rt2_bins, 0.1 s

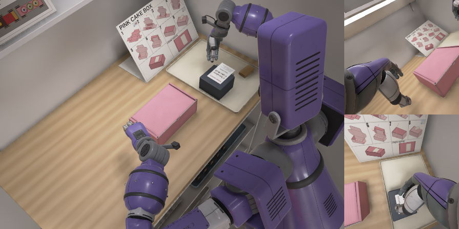R 556 -278 181, -35 48 -80, 64 -51 -58, 26, tips 15 27 124, 21 67 125, 4 68 126, -13 68 121. L 476 215 187, 33 -10 -94, -90 26 -34, 62, tips 15 -8 125, 21 -85 126, 4 -85 125, -13 -86 122. Base. Camera -63 572 1178, 43 -42 -80, -72 -70 -2

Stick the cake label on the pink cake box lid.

0 126 117 124 129 135 113 186 128 128 128 128 128 128 128 128 128 128 128 128 128 128 128 128 128 128 88 128 128 128 128 128 128 128 128 128 128 128 128 128 128 128
